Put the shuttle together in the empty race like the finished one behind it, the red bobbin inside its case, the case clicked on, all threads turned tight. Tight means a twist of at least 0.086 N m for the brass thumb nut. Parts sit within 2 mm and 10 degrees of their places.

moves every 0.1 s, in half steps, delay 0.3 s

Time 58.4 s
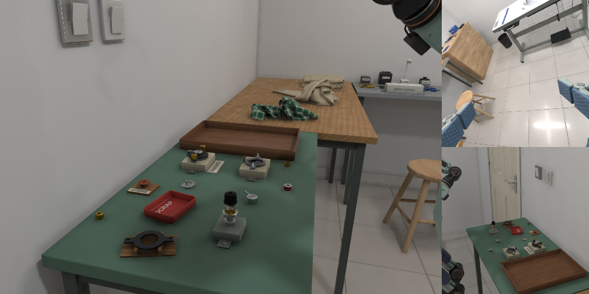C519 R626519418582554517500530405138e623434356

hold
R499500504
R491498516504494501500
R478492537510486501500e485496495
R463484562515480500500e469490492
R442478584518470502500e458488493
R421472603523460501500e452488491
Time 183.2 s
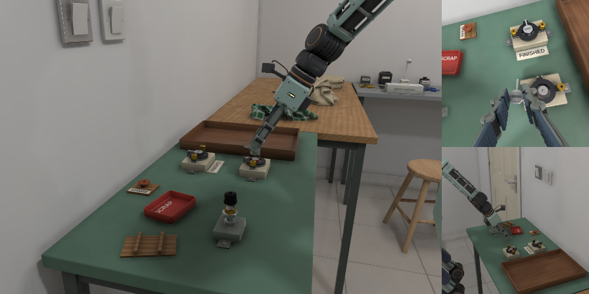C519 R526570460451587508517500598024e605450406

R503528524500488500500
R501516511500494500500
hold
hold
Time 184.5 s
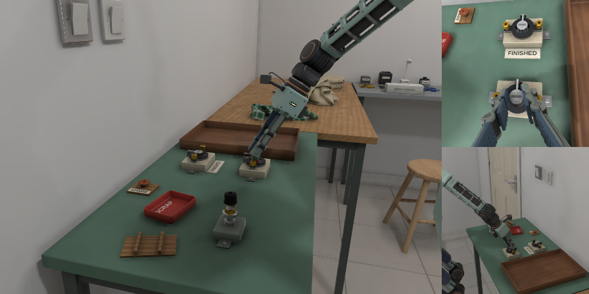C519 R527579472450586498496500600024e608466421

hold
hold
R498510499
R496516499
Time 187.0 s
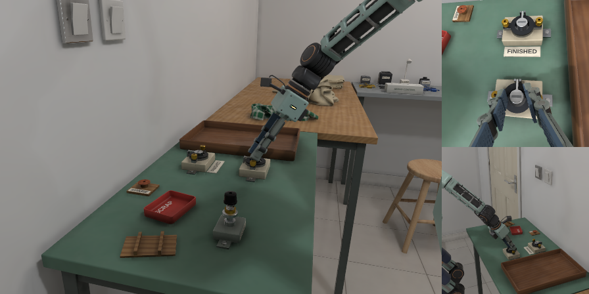C519 R527580472450586498497500600037e609467421

R543430503e529468463
R537438501498500499500e523472467
R527454500
R515476500
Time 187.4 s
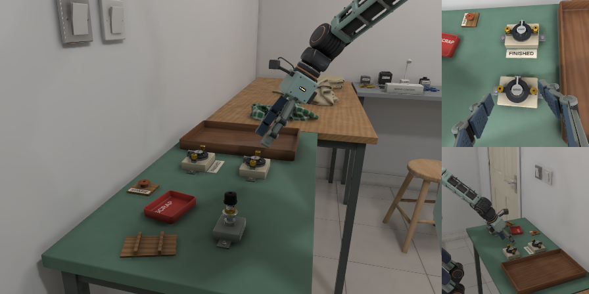C519 R533568472450587498496500600084e612461415

hold
hold
R499500502
hold
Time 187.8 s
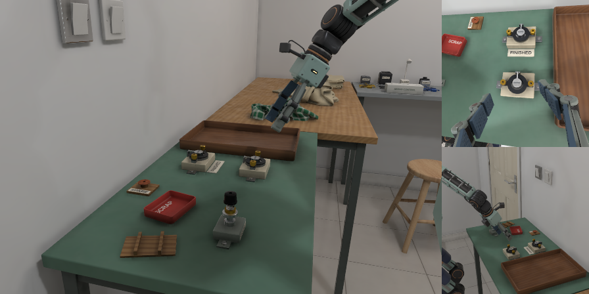C519 R539559472450587498496500600084e615456410

hold
hold
hold
hold
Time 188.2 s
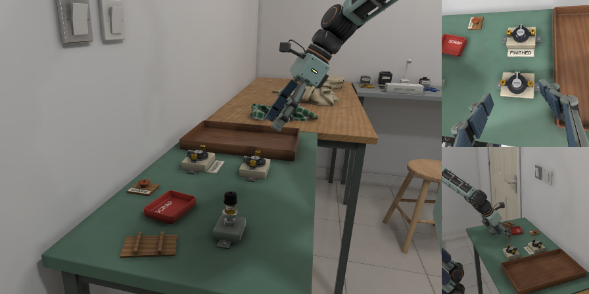C519 R539559472450587498496500600084e615456410

hold
hold
hold
hold
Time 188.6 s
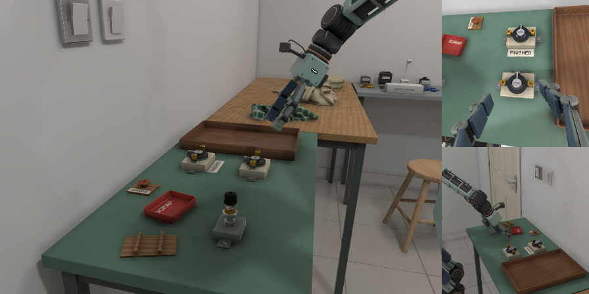C519 R539559472450587498496500600084e615456410

hold
hold
hold
hold
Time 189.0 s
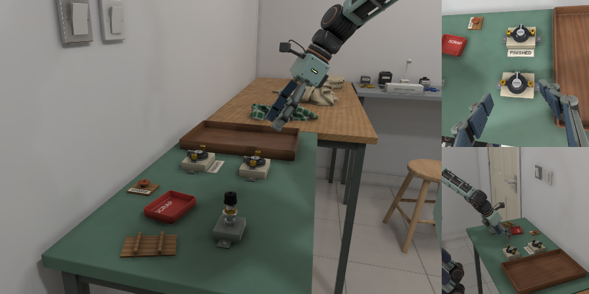C519 R539559472450587498496500600084e615456410

done
